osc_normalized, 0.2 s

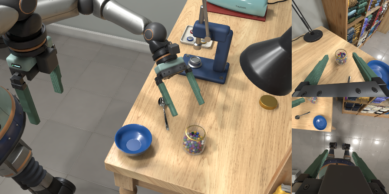R 347 8 325, 0 0 -100, 0 -100 0, 80. L 591 275 130, 61 -54 -58, -66 -75 0, 80. Camera 680 -347 792, -23 66 -71, 94 33 0

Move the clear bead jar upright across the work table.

[0.000, 0.000, 0.000, 0.000, 0.000, 0.000, -1.00, 0.005, -0.008, -0.118, 0.000, 0.000, 0.000, -1.00]
